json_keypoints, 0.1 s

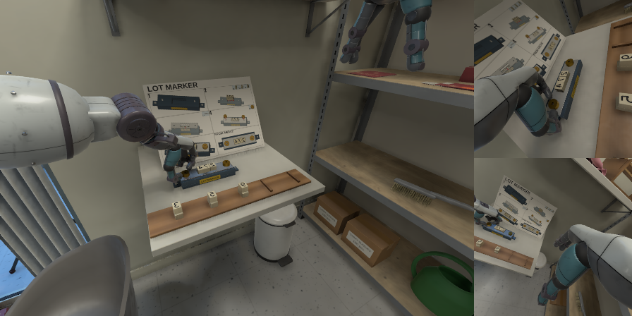R 593 -407 371, 0 0 -100, 100 0 0, 119, tips 21 -14 152, 30 130 154, 6 130 155. L 818 -21 31, 0 0 -100, -78 62 0, 18, tips 24 -31 133, 26 -85 135, 9 -54 93. Camera 265 -27 400, 82 -26 -51, -30 -96 0
{"right": {"points": [593.0, -407.1, 491.3, 523.6, -407.1, 371.3, 662.6, -407.2, 371.4], "thumb": [21.3, -13.6, 151.9], "index": [29.9, 129.6, 153.6], "middle": [5.7, 130.2, 154.5]}, "left": {"points": [817.6, -21.5, 150.5, 802.9, -9.7, 30.5, 832.4, -33.1, 30.5], "thumb": [24.0, -31.4, 133.5], "index": [25.6, -84.8, 135.2], "middle": [8.7, -54.2, 92.5]}}

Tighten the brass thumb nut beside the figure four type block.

{"right": {"points": [593.0, -407.2, 491.3, 523.6, -407.2, 371.3, 662.6, -407.3, 371.4]}, "left": {"points": [814.9, -21.9, 153.8, 796.6, -15.3, 33.9, 831.8, -28.2, 33.7], "thumb": [24.4, -31.1, 133.1], "index": [25.5, -85.0, 135.4], "middle": [8.7, -54.6, 92.1]}}
